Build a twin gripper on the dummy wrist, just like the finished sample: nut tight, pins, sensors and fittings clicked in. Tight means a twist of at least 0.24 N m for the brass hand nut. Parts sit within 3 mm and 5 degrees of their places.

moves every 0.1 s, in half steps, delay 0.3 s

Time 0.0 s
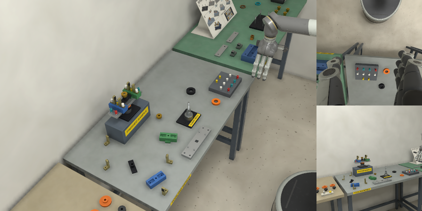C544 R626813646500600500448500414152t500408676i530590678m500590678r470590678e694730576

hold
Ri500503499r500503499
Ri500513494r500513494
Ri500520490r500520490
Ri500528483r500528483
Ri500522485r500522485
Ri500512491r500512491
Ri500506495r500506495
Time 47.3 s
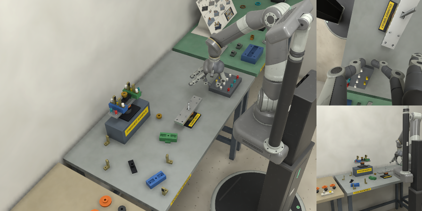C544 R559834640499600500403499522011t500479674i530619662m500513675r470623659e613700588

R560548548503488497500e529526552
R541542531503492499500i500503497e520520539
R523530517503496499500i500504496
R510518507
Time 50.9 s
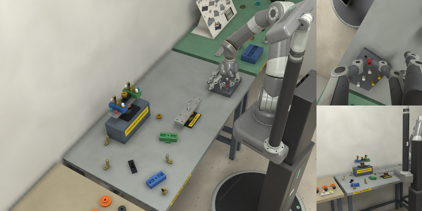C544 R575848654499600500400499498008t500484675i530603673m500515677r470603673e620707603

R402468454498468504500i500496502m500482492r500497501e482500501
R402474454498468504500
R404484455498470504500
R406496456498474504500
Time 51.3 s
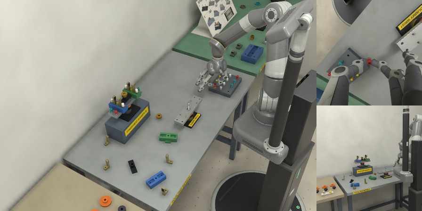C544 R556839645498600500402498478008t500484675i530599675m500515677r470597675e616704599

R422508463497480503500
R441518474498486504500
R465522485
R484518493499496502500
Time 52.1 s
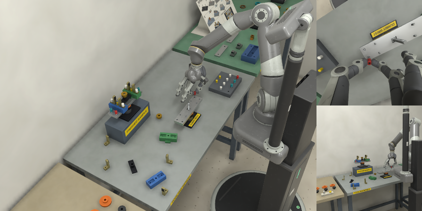C544 R529841632496600497412495453008t500484675i530597676m500515677r470595676e604710609

hold
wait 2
R499502502499500502500
R499504502498500504500
R501504503
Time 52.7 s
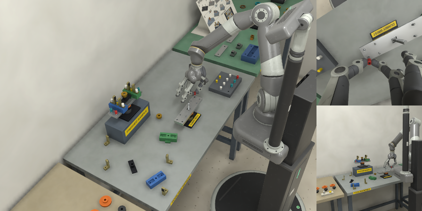C544 R529841632495600497412495453008t500484675i530597676m500515677r470595676e605710609

R502506501
R500506500
R500506500
R500504500
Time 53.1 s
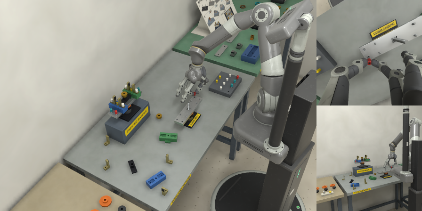C544 R529842633494600497412493453008t500484675i530597676m500515677r470595676e605711610

R502504501
R500502500
R498502499
R498502499
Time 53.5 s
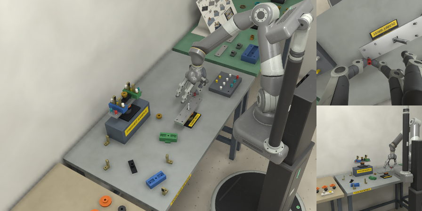C544 R529843633494600497412493453008t500484675i530597676m500515677r470595676e605711611

R500504500
R500506500
R500506500
hold
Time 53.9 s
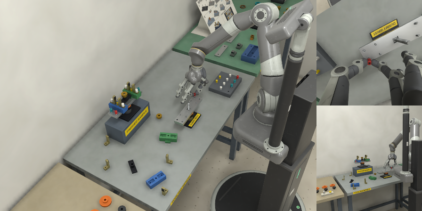C544 R529844633494600497412493453008t500484675i530597676m500515677r470595676e604711611

hold
hold
R500498500t500506498m500490496
Rt500501500m500499500
R500498500t500498500m500501500
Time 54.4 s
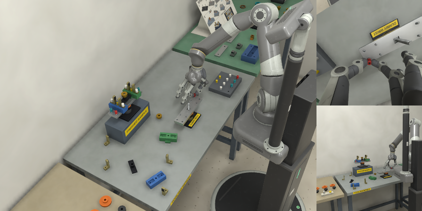C544 R529845633494600497412493453008t500484675i530597676m500515677r470595676e604712611

Rt500497500m500502500
Rt500496499m500503499
Rt500497500
Rt500497500i500505497r500505497
R500498500i500516491m500502500r500516492
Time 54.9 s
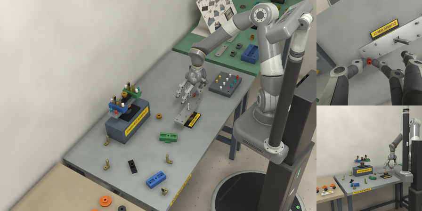C544 R529845633494600497412493453014t500481676i530597676m500518678r470595676e604712611

R500486500i500520488m500502501r500517491
R502472501t500498501i500516489r500519488
R515460506t500498500i500509493r500514490
R531458518501504498500i500508493r500511491
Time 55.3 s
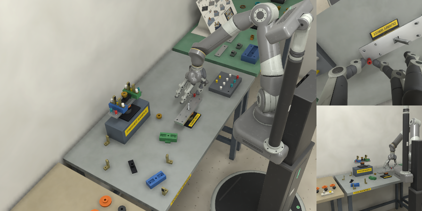C544 R529844633494600497412493453018t500478675i530607670m500520677r470605671e604711611

R563466536501508498500t500499500i500507494r500506494
R590478553501510498500r500504497e550484472
R606494562502512496500
R611508565500516496500
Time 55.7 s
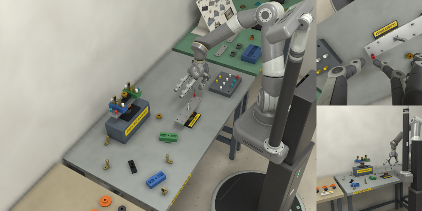C544 R536835637494600498411494455021t500477676i530622659m500521678r470622659e611706603

R611518565500518496500
R611526565502518495500
R608536563502516495500
R599542557501514494500
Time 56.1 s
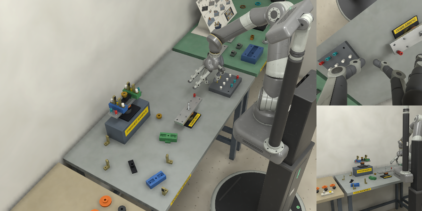C544 R557835649496600498407495464021t500477676i530624657m500521678r470625657e618705600

R582544547502510496500
R561544536502508496500e525522533
R537536521
R517526510
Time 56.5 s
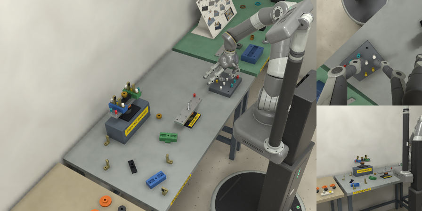C544 R582845663498600499403498476021t500477676i530624657m500521678r470625657e627709605

R504512502503500499500
R500504500
R500500500
hold
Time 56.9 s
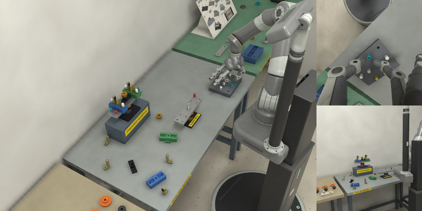C544 R588851666500600500403499478021t500477676i530624657m500521678r470625657e630712610

hold
hold
hold
R500508500
R500516500
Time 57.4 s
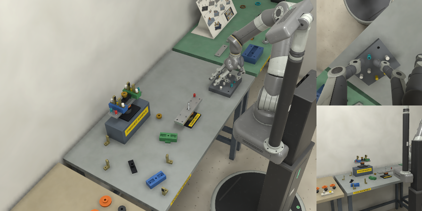C544 R588851666500600500403500478021t500477676i530624657m500521678r470625657e630712610

R500526500
R500534500500500500500t500504500m500496500
R498528499t500505500m500495500
R498518499m500495500
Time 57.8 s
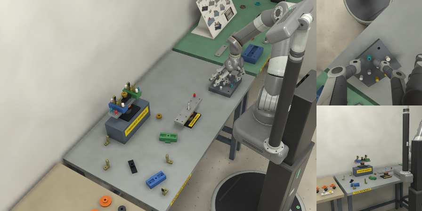C544 R588854666500600500403500478021t500477676i530624657m500521678r470625657e629713612

Rt500505500m500495500
Rt500505500m500495500
Rt500501500m500498499
Rt500504498i500498502m500492496r500497502
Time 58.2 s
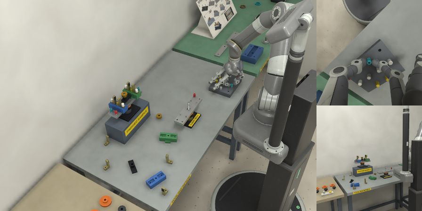C544 R587859666500600500402500478012t500481676i530624657m500516678r470625657e629715615

Rt500508496i500493506m500485493r500493506
Rt500511495m500482492r500493506
Ri500492506m500483493r500492506
Ri500492506r500492506
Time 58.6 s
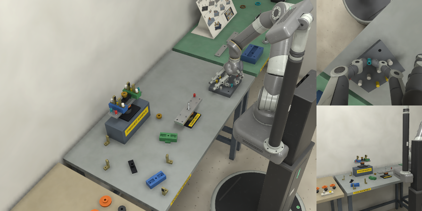C544 R587858666500600500402500478009t500482676i530622659m500515678r470622659e629715615

R500498500t500510496i500492506m500482493r500492506
R500486500t500511496i500492505m500482492r500492505
R498474499i500492505r500492505
R485462489500492500500i500493504r500492505
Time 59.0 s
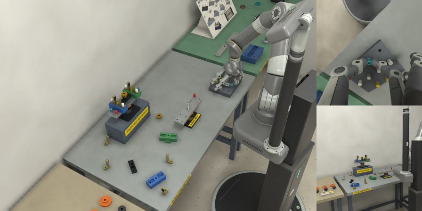C544 R587858666500600500402500478008t500483675i530612667m500514678r470612667e629715615

R468456477500480500500i500492504r500492505
R449452462499466502500
R434454451499454502500i500494503
R429460447497446501500i500494503e491486476
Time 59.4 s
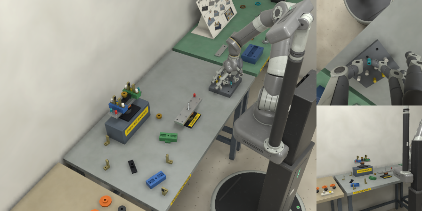C544 R584851664500600500404500471008t500483675i530603672m500514678r470603673e628711609

R427466448497442501500e494492489
R429472449497440503500
R428476446497440503500
R426482445497440503500
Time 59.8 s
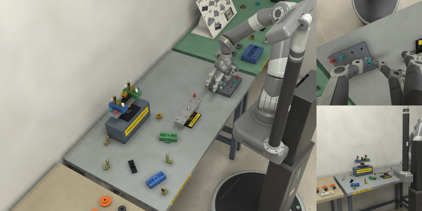C544 R571842654499600500420499441008t500483675i530597676m500514678r470599675e626708604

R426486445497440501500
R424490444497444501500
R423496446497448501500
R431508452497458501500
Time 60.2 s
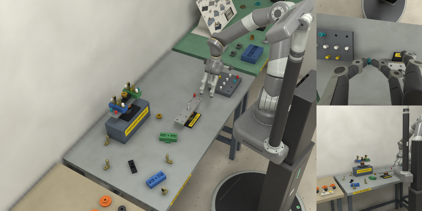C544 R552837641499600497460497408008t500483675i530595676m500514678r470599675e622708605

R447518461497470501500
R467522475497480501500
R482520486499490502500
hold
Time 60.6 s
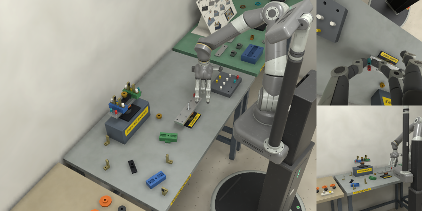C544 R539838631500600495490495401008t500483675i530595676m500514678r470599675e616710610

R498502499
hold
hold
hold
